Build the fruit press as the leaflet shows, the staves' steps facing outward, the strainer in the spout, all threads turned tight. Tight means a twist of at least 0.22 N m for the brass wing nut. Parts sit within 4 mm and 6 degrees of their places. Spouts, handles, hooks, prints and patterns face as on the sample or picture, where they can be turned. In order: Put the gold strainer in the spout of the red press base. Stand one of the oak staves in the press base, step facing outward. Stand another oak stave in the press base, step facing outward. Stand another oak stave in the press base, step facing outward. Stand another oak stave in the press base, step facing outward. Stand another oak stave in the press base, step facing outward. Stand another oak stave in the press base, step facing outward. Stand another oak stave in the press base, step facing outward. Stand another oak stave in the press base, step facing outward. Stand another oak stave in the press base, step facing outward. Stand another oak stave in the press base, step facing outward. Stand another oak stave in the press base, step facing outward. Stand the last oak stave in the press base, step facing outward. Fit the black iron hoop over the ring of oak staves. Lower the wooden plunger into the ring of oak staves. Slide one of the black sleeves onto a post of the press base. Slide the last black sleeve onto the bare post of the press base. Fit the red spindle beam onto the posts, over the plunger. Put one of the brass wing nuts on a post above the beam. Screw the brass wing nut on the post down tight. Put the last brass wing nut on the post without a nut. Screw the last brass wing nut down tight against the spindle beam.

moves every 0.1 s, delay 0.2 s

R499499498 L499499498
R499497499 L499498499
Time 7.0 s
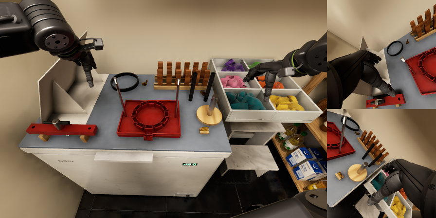C548 R574576344500600500475500597081t513490603i518589604m503590605r489590602l476588586e621526258 L442568351500600500525500403080t513510603i518411604m503410605r489410602l476412586e397519271 E486548

R500492499e500495501 L499493499e500494501
R500486499e500487501 L499486499e500487501
R500479498e500479501 L499478498e500479501
R499472498e500476501 L499473498e500475500
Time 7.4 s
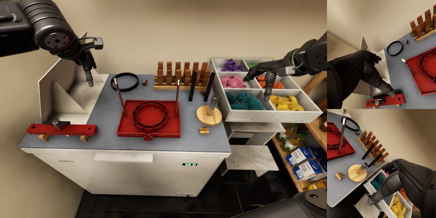C548 R574576344500600500475500597081t513490603i518589604m503590605r489590602l476588586e621527258 L442568351500600500525500403080t513510603i518411604m503410605r489410602l476412586e397520271 E486548

R499468498e500475501 L499469498e501473500
R499470498e500476501 L499470498e501474500
R499473499e500477501 L499473499e501475501
R499476499e500477502 L500476499e500477501
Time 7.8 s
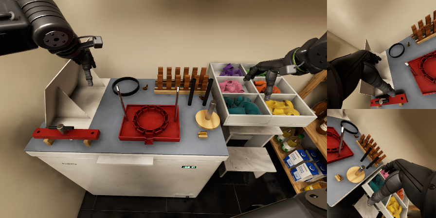C548 R574575344500600500475500597081t513490603i518589604m503590605r489590602l476588586e621527258 L442567351500600500525500403080t513510603i518411604m503410605r489410602l476412586e397520271 E486548

R499475499e500477502 L500476499e500477501
R499475498e500477501 L499475498e500476501
R500474498e500476501 L499475498e500476500
R500474498e500476501 L499475498e500476501
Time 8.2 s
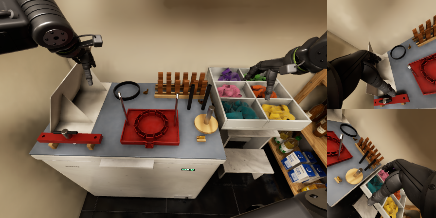C548 R574575344500600500475500597081t513490603i518589604m503590605r489590602l476588586e621527258 L442567351500600500525500403080t513510603i518411604m503410605r489410602l476412586e397520271 E486548

R500475498e500476502 L499475498e500476501
R499475498e500476502 L499475499e500475501
R499474499e500476502 L499475499e500475501
R499474499e500476502 L499474499e501475501
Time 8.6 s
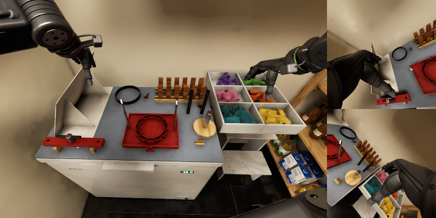C548 R574575344500600500475500597081t513490603i518589604m503590605r489590602l476588586e621527258 L442567351500600500525500403080t513510603i518411604m503410605r489410602l476412586e397520271 E486548

R499475498e500476502 L499476498e500476501
R499480498e500476502 L499480498e500477501
R499486498e500482502 L499487498e500483501
hold
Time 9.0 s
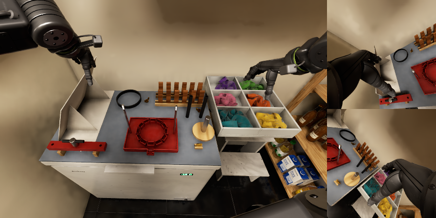C548 R574575344500600500475500597081t513490603i518589604m503590605r489590602l476588586e621527258 L442567351500600500525500403080t513510603i518411604m503410605r489410602l476412586e397520271 E486548

hold
hold
hold
hold
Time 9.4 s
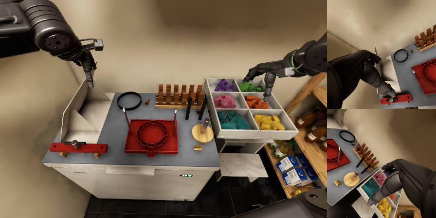C548 R574577344500600500475500597081t513490603i518589604m503590605r489590602l476588586e621526258 L442569351500600500525500403080t513510603i518411604m503410605r489410602l476412586e397519271 E486548

hold
B500496499
B500486496
B499475493
L506498500 B498465491
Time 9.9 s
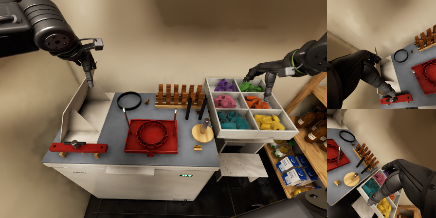C548 R574576344500600500475500597081t513490603i518589604m503590605r489590602l476588586e622526258 L442569351500600500525500403080t513510603i518411604m503410605r489410602l476412586e398519271 E486548

B498456489
B498449486
B498446485
B497446485
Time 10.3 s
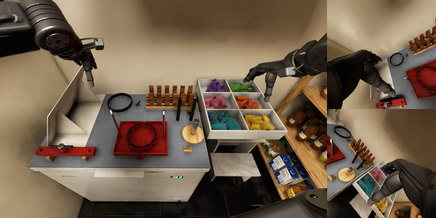C548 R575576344500600500475500597081t513490603i518589604m503590605r489590602l476588586e623526258 L443568351500600500525500403080t513510603i518411604m503410605r489410602l476412586e399519271 E486548

B497447486
B498450487
B498457489
B498465491
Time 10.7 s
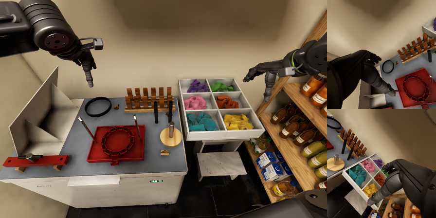C548 R574577344500600500475500597081t513490603i518589604m503590605r489590602l476588586e621526258 L442568350500600500525500403080t513510603i518411604m503410605r489410602l476412586e396519270 E486548

B499475493
B500486496
hold
hold
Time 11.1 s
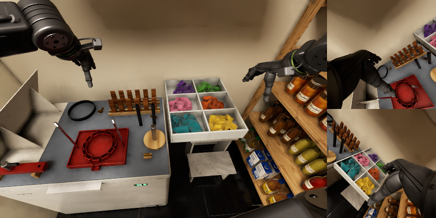C548 R573577343499600500475500597081t513490603i518589604m503590605r489590602l476588586e619526258 L441568350499600500525500403080t513510603i518411604m503410605r489410602l476412586e395519270 E486548

hold
hold
hold
hold
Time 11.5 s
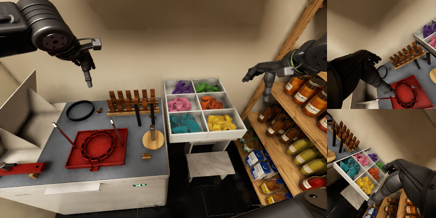C548 R573576344500600500475500597081t513490603i518589604m503590605r489590602l476588586e622526259 L442568350500600500525500403080t513510603i518411604m503410605r489410602l476412586e398519270 E486548

hold
hold
hold
hold
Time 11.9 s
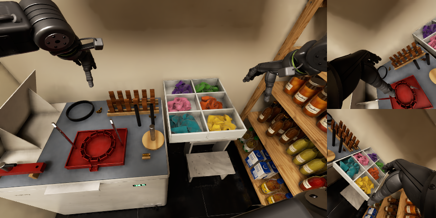C548 R574576344500600500475500597081t513490603i518589604m503590605r489590602l476588586e621526258 L442568351500600500525500403080t513510603i518411604m503410605r489410602l476412586e396519271 E486548

hold
hold
E507500
E529501
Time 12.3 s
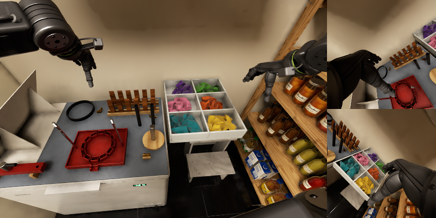C548 R574576344500600500475500597081t513490603i518589604m503590605r489590602l476588586e622526258 L442568351500600500525500403080t513510603i518411604m503410605r489410602l476412586e397519271 E486548

E559502
E583503
E588504
E569503
